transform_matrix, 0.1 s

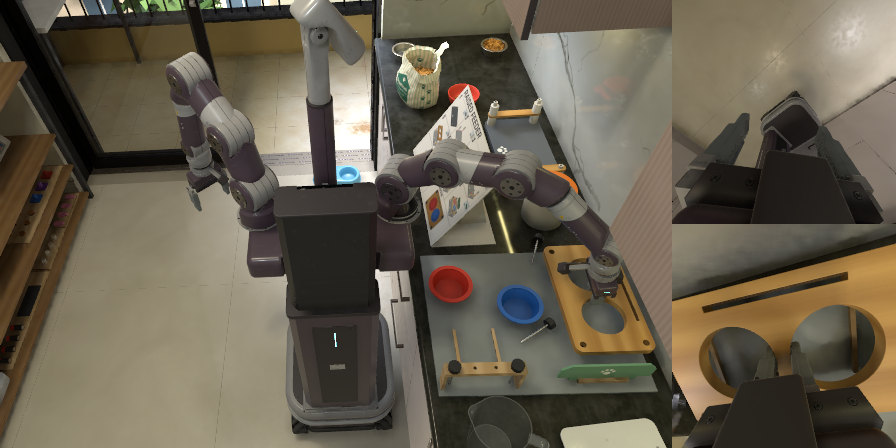R -191 -680 61, 5 -20 -98, -100 5 -6, 22. L 238 368 50, 0 1 -100, 64 -77 0, 94. Base. Camera -908 -30 1260, 64 1 -77, -3 -100 -4
right matrix: -0.056 -0.997 0.049 -0.191 -0.980 0.046 -0.195 -0.680 0.193 -0.059 -0.979 0.061; gripper: 0.022
left matrix: 0.770 0.638 0.004 0.238 0.638 -0.770 0.005 0.368 0.006 -0.002 -1.000 0.050; gripper: 0.094
base: 0.000 0.000 0.000

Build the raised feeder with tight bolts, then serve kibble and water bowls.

right matrix: -0.057 -0.997 0.049 -0.192 -0.980 0.046 -0.196 -0.680 0.193 -0.059 -0.979 0.048; gripper: 0.001
left matrix: 0.770 0.638 0.002 0.238 0.638 -0.770 0.004 0.368 0.004 -0.002 -1.000 0.050
